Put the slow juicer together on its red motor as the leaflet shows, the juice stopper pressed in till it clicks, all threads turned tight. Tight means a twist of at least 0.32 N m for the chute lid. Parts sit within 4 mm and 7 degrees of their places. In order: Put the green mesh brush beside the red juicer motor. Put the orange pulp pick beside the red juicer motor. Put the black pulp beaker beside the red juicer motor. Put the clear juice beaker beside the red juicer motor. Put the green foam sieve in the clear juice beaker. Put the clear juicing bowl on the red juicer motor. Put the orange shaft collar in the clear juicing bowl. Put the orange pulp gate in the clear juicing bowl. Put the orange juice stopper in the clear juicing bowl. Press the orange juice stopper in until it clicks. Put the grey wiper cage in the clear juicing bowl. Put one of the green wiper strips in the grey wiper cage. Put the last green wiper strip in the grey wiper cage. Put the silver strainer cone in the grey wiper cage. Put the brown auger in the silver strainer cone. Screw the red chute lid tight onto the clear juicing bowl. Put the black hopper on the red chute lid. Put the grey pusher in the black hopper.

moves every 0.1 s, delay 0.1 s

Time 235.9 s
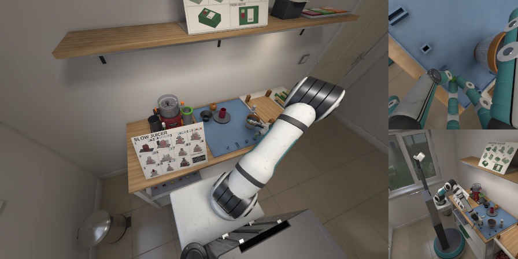C552 R614694391486591539594500534006t500489648i613463629m507509648r493509648l388464630e576559321 E480552

Rt500509494i497501503m494494494r505493494l502501502
Rt500513492i493502506m493493493r507491493l506502505
Rt500512493i493502506l508503507
R499494499i493502506
R499485499i494502505l506502505
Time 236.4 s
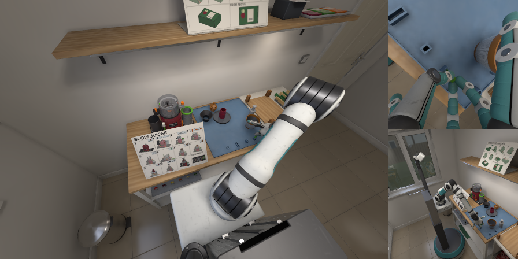C552 R614694391486591538594500534004t500490646i607465635m506508647r494508647l394466635e576559321 E480552

R499479499i494502505
R497477499
R492478501
R483480503m494492494l502500501
R482486503
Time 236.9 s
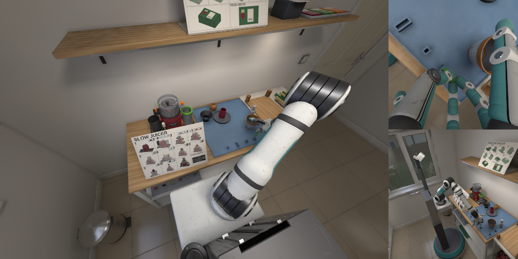C552 R612684392487591539594500533004t500491646i600467640m506508647r494508647l399467639e571554318 E480552

R491493501
R498498500500500501500l502501501
R500499500m494492495l503501502
hold
R492495500l504501502
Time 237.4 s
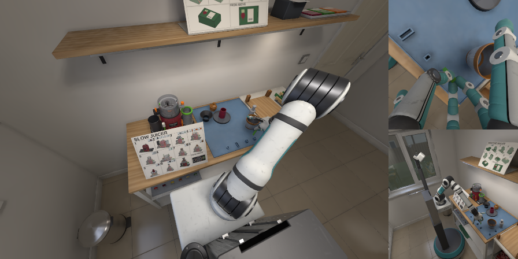C552 R608681393486591539594500533004t500491646i600467640m506508647r494508647l403468641e568551317 E480552

R479488503l502501501
R467481506
R458478508500500501500l502501501
R454476510
R453476510
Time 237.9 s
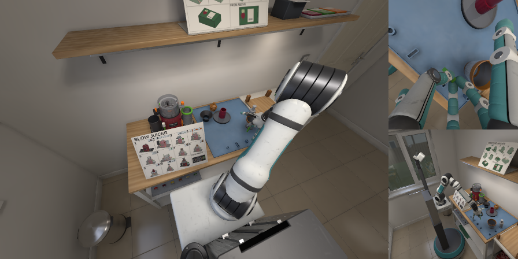C552 R593673396485591539594501533004t500491646i600467640m506508647r494508647l406469643e560546314 E480552

R452476510r506491494l502501501
R452476510500499502500
R453476510
R453476510l502501501
R453476509501500501500
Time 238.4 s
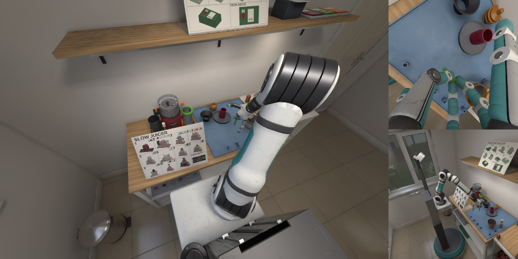C552 R567661402484591538594502534004t500490646i600467640m506508647r494508647l408470644e546539308 E480552

R453477509
R453477510500500502500
R453477510
R453477510
R453477510501499501500
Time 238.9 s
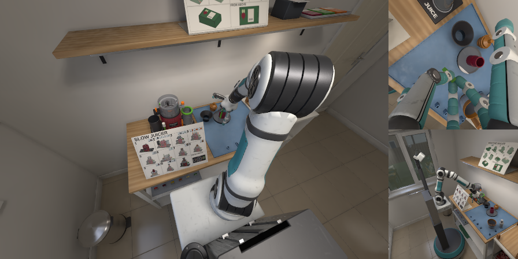C552 R541648408483591539594503533004t500490646i600467640m506508647r494508647l409471645e536535301 E480552

R453477510501500502500
R453477510
R453478509
R453479510500499501500
R453479510500499502500
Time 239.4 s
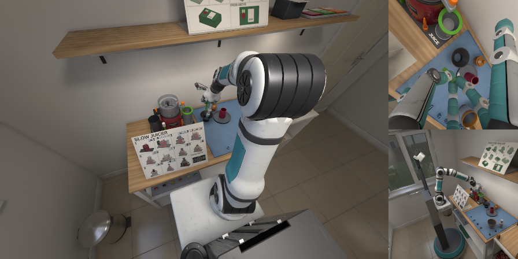C552 R515636414482590539594504533004t500490646i600467640m506508647r494508647l409471645e530534298 E480552

R452479510
R452480511
R452482511
R452484513
R452487514500499500500
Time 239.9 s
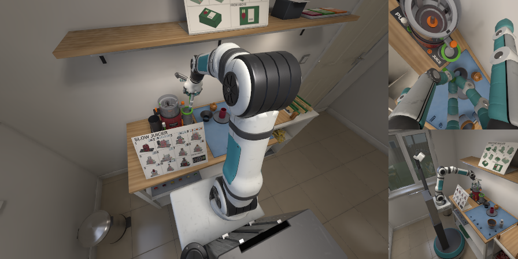C552 R488626420481590539594506534004t500490646i600467640m506508647r494508647l409471645e525535302 E480552

R454494517500499498500
R459503521500499497500
R469512520499499496500m493492494r505491494l501500500
R481517516499499496500
R491514509500499498500
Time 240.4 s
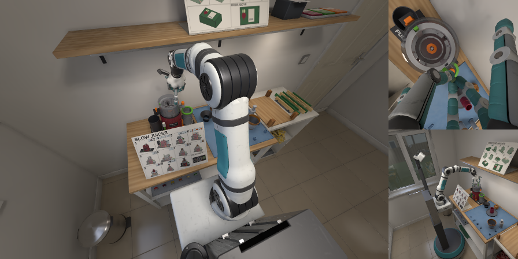C552 R467628430486592537594501535004t500490646i600467640m506508647r493508647l410471645e515542315 E480552

R498506503
hold
R502498499
hold
R503499501500499500500
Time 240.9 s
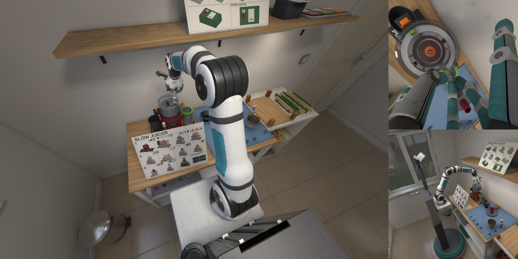C552 R465631432486592537593500536004t500490646i600467640m506508647r493508647l411471645e512545319 E480552

R506499502501498499500
R507500501
R504503500501499499500
R502506499
R501508499
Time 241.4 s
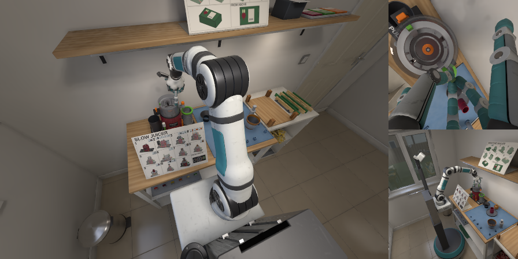C552 R467632433487592538592498538004t500490646i600467640m506508647r493508647l411471645e513545319 E480552

R501506500
hold
R502499499
hold
hold
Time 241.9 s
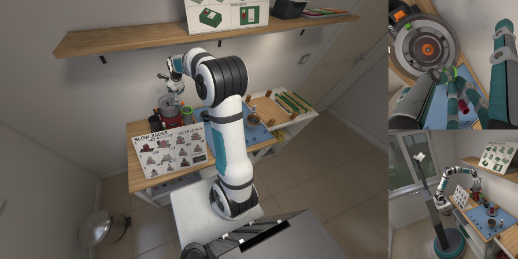C552 R467634433487592538592497538004t500490646i600467640m506508647r493508647l411471645e512545320 E480552

hold
hold
R503499499
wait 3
R502510499
R502520499
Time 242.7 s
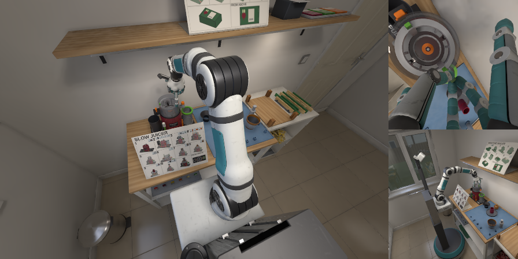C552 R467634433487592538592497538004t500491646i600467640m506508647r493508647l411471645e513545320 E480552

R502522500
R501516500
R501508499
hold
R502499499
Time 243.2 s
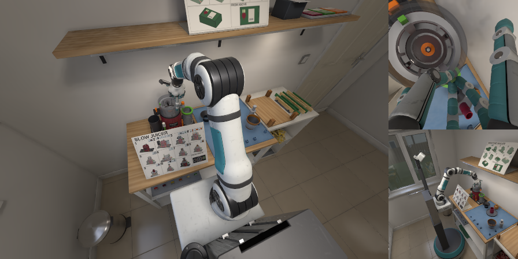C552 R467643433487592538592497538004t500491646i600467640m506508647r493508647l411471645e512547322 E480552

hold
Rt500508496m496494496r505494496
Rt500503499m498498499r502498499
Rt500499500m500501500r500501500
Rm500501500r499501500
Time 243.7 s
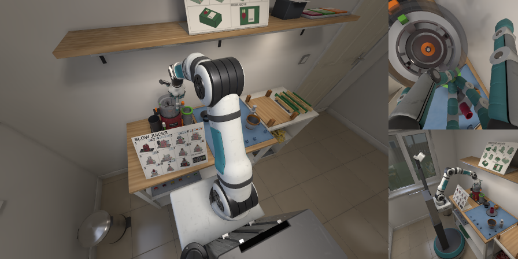C552 R467643433487592538592497538005t500490647i600467640m506509647r493508647l411471645e512547322 E480552

Rm500501500
Rt500500499m500501499r499501500
Rt500498499m501502499r498503500
Rt500497499
Rr497504500
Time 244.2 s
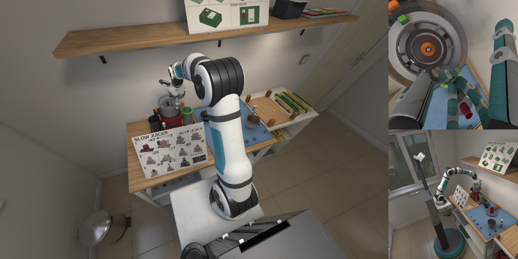C552 R467643433487592538592497538008t500488646i600467640m507510647r492509646l411471645e512547322 E480552

Rt500499500
R502498499r498503501
R507492499t500501500
R515487499499500500500i505498496r500500501l490497495
R529492498498501500500t500500501i506498495m501500500r501499500l485495491
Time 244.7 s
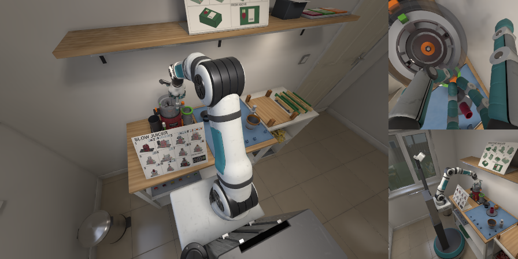C552 R468642433487592538592497538014t500486646i600467640m508512646r490512646l411471645e512546321 E480552

R541501498497501499500i507498495r502499500l484495490
R547508498496500499500i508498493l488496491
R547509498496500499500i507498494l490497492
R541508498497500499500
R532507498498500499500i503499497
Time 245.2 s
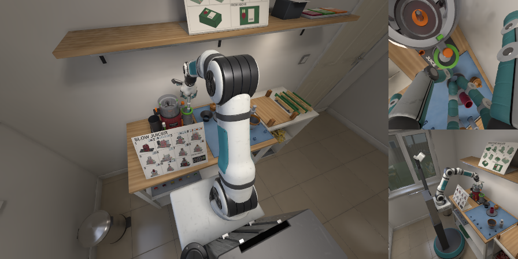C552 R488643432488594533593499537013t500486647i609465632m509511646r491512647l392465633e519544321 E480552

R517504498l498499498
R506501499
hold
hold
hold
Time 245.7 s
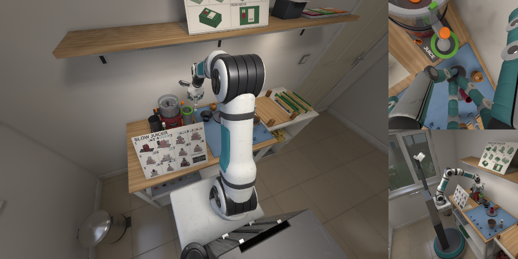C552 R497646432489594531593498537013t500486647i612464629m509512646r491512647l388464629e522544321 E480552

hold
Rt500496501i499500501m502503502r498503501l501500501
Rt500478506i493502506m513518507r487518506l507502506
Rt500451507i483505512m529540507r471540507l517505512
Rt500441501i477507515m538553500r462553500l523508515
Rt500448494i479507512m533546494r467546494l521507512
Rt500468492
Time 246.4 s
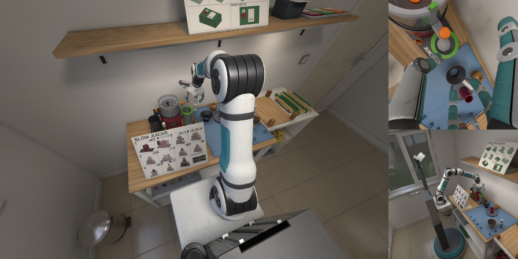C552 R497646432489594531593498537096t500442654i598468640m533545655r467545654l402468640e522544321 E480552

Rt500484495i494502503l506502503
hold
hold
hold
hold
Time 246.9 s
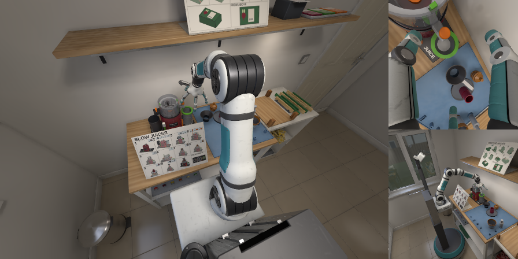C552 R497646432489594531593498537158t500410646i586472646m553573647r447573647l414472647e522544321 E480552

R516503498498501500500t500506500i496501500m498497500r502497500l503501500
R533508498497501499500t500510500i493502500m496494500r504494500l507502500
R546512498497500499500t500512500i491503500m494492500r506492500l509503500
R551514497496500499500t500510500i490503500m494492499r506492500l510503500
R554515497496501499500t500507500i490503500m494492499r506492500l510503500
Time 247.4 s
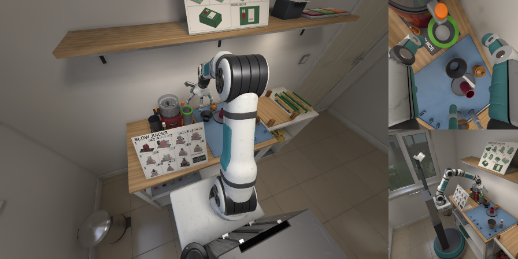C552 R509649431490596528593499537148t500419647i579474647m549567647r451567647l421474647e525545322 E480552

R554516497496501499500t500505500i490504500m494492500r506491500l510503500
R553516497496501498500t500504500i491503500m497496500r506492500l509503500
R553515497496500498500t500505500i496502500m497496500r502497500l504501500
R553516496496500498500t500505500i497501500m498497500r502497500l503501500
R553516497496501498500t500505501i486504500m491488500r508488500l513505500
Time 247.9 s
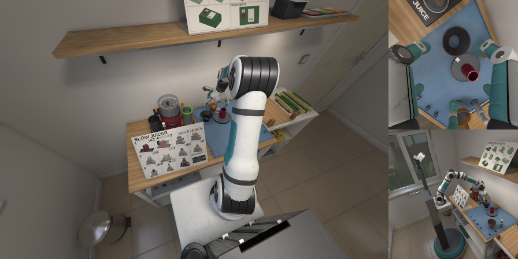C552 R537658430492598520593500536124t500429647i566479647m542557647r460556647l434478647e535548328 E480552

R553516497496501498500t500497500i499500500m500499500r500500499l500500499
R553515497496500499500t500499500i501500500m500501500r499501500l499500500
R553516497496500498500t500503500i499501500m499498500r501499500l502500500
R552516496496501498500t500503500i502499500m501502500r499502500l498499500
R552516496496501498500
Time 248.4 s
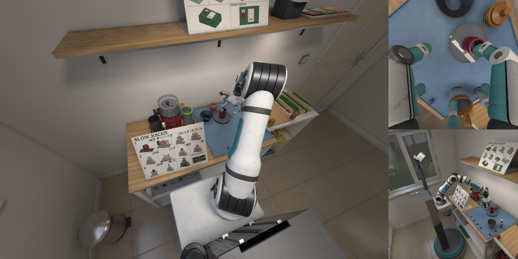C552 R566667428495599512593500536117t500431647i562480647m538553647r461553647l438480647e546555334 E480552

R552516497496501498500
R552516497497501498500
R552516497497500498500
R552517496496500498500
R550518497496501498500
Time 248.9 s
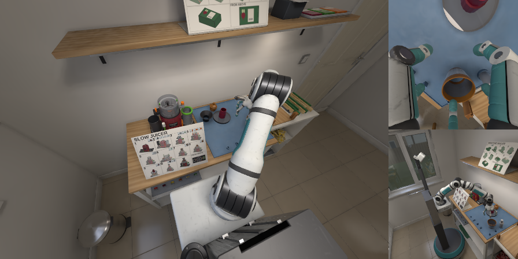C552 R595677427498600505594501535117t500433647i563479647m539554647r461554647l436479647e559567341 E480552

R542518497497501498500
R531517497498500499500
R516509498499500499500
R504502499
hold
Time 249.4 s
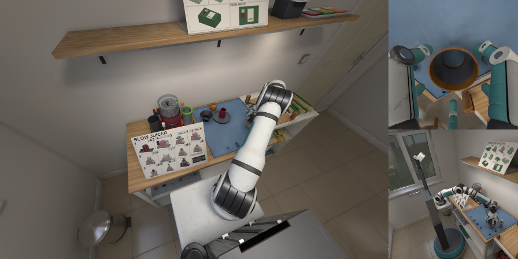C552 R615686425499600499594501534118t500433647i563479647m539554647r461554647l436479647e569581345 E480552

hold
hold
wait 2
R498498499
hold
hold
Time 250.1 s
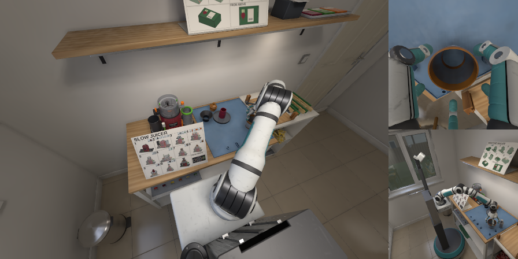C552 R615686426500600500594500534118t500433647i563479647m539554647r461554647l436479647e569580345 E480552

R499499498
hold
R499502499
R499508499
R499512499
R499511499
